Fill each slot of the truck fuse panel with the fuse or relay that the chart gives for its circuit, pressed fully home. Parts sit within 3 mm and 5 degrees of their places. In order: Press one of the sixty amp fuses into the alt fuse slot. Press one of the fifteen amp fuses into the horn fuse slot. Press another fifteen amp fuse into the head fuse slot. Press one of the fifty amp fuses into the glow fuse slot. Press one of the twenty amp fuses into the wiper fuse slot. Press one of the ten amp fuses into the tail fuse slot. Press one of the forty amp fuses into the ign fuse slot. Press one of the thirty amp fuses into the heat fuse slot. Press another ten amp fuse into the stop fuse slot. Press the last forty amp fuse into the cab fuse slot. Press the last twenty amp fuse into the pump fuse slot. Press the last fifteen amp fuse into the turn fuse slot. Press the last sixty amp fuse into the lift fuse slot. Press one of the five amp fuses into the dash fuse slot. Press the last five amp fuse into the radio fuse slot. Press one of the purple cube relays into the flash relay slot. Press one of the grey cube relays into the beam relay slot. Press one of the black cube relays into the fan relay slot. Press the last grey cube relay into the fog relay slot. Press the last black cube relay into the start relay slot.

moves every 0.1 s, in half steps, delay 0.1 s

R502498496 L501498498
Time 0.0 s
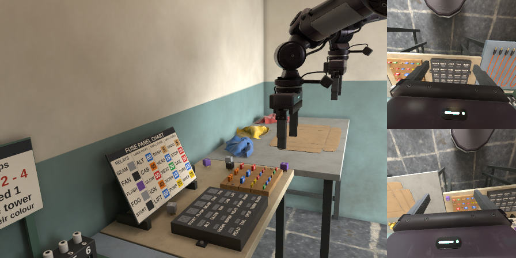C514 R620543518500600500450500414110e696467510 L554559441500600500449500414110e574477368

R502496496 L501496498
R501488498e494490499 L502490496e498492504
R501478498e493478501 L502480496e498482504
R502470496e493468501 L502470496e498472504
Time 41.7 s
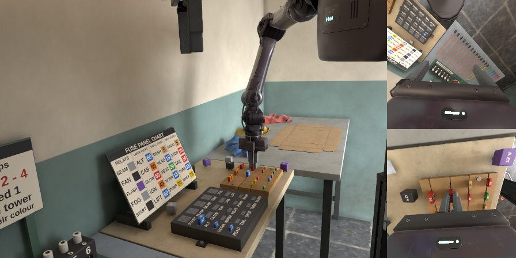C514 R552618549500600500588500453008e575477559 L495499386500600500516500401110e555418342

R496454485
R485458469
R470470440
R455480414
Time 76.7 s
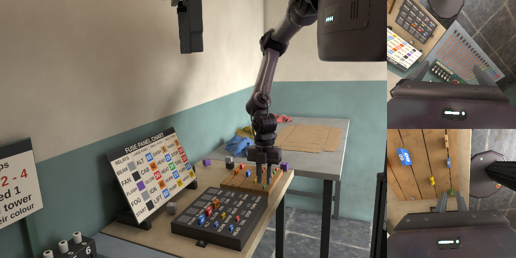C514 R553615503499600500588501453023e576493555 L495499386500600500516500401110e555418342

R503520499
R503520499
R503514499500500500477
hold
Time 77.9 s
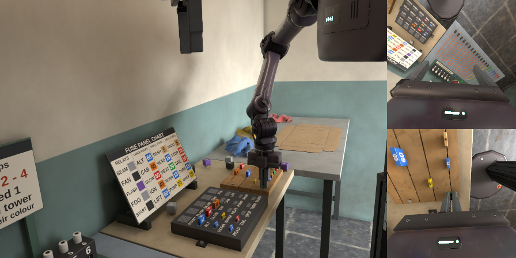C514 R553618503499600500588501453004e576495554 L495499386500600500516500401110e555418342

R483464475
R463472455
R446482434e473552468
R433490420
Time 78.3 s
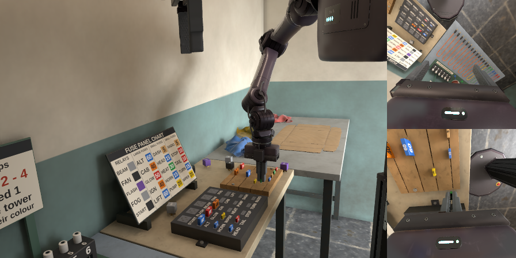C514 R548610497499600500588501453004e575494554 L495499386500600500516500401110e555418342

R426496415
R427498413
R431500414
R438500424
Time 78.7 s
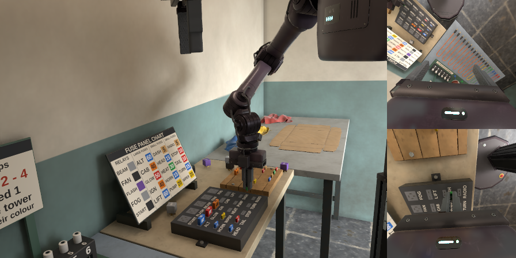C514 R533609479500600500588500453004e566510541 L494499386500600500516500401110e555418342

R448502435500500500500
R458504446
R468506459
R479508473
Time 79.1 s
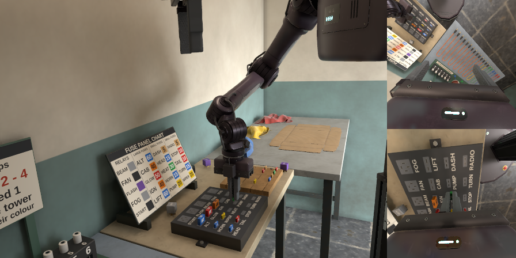C514 R520610464500600500588500453004e558519527 L495499386500600500516500401110e555417342

R489508484
R496506494
R499504497
hold
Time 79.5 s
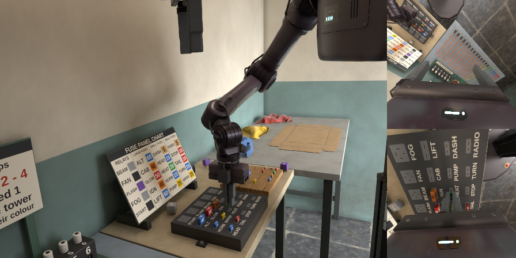C514 R517612460500600500588500453004e556521522 L495499386500600500516500401110e555417342

hold
R502498501
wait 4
R504498502
hold
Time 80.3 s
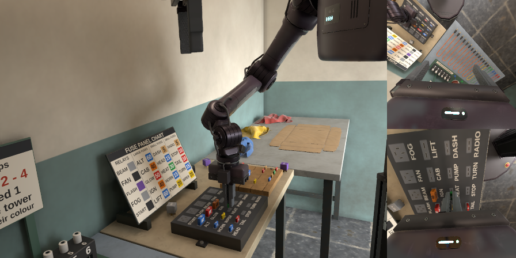C514 R517612460500600500588500453004e556521522 L495499386500600500516500401110e555417342

hold
hold
R502504501
R502510501
R503516499
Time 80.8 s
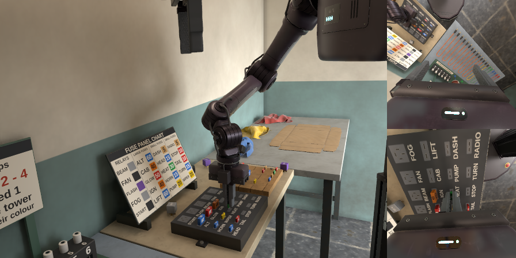C514 R517613460500600500588500453004e556521523 L495499386500600500516500401110e555417342

R502518501
R505520502
R507522503
R505518502
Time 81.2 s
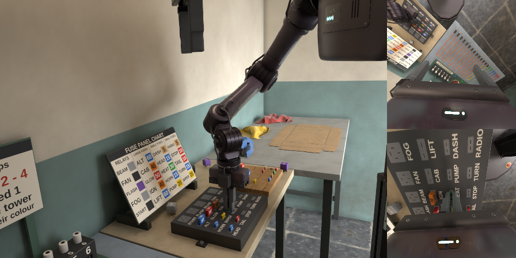C514 R517615460499600500588501453004e556522522 L495499386500600500516500401110e555417342

R504516502
R504508502
R502500501
hold
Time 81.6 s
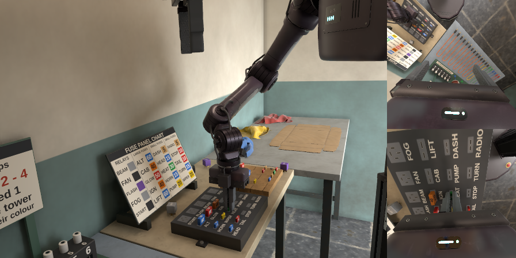C514 R517615460500600500588500453004e556522522 L495499386500600500516500401110e555418342

R502498501
hold
hold
R502498501500500500512
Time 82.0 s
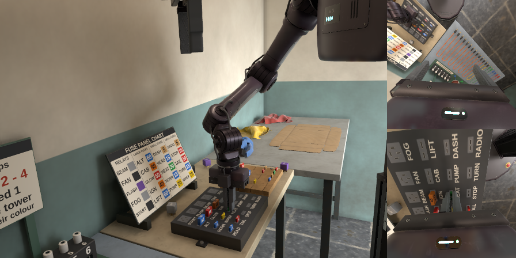C514 R517615460500600500588500453004e556522522 L495499386500600500516500401110e555418342

hold
hold
hold
hold
hold
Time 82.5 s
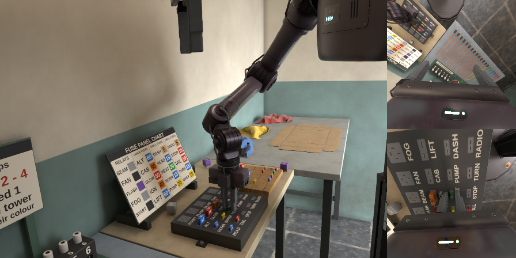C514 R517615460500600500588500453016e556522522 L495499386500600500516500401110e555417342

R504498502502500501506
R510488513
R520478529
R534476557
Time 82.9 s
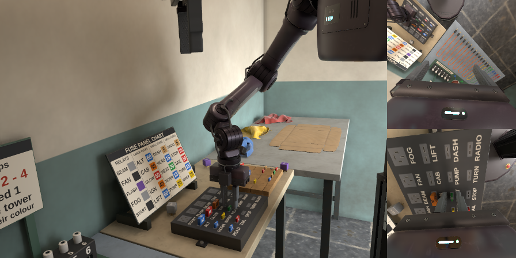C514 R518614462499600501588501453022e557521523 L495499386500600500516500401110e555417342

R550478584
R559484603
R565490610
R564494612
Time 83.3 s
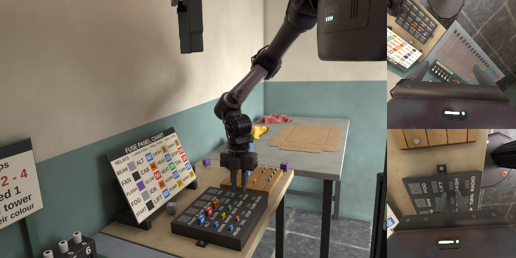C514 R529610482499600501588501452022e565512539 L495499386500600500516500401110e555417342

R564498612
R564498612
R567498611
R565502610
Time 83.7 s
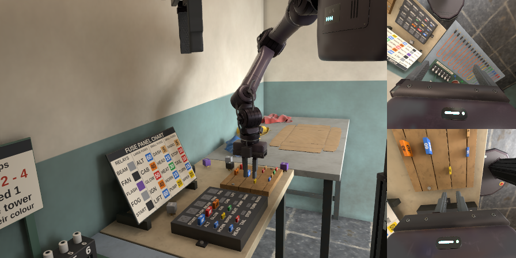C514 R542609507500600501588501453022e573492554 L495499386500600500516500401110e555418342

R564508607
R555512597
R548514583
R539516565500500500500
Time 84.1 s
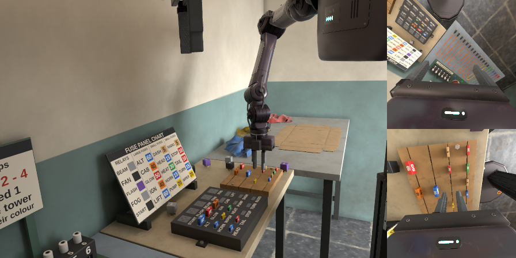C514 R555611530500600500588501453022e575475560 L495499386500600500516500401110e555418342

R531516549
R522512534
R513508519
R508504508
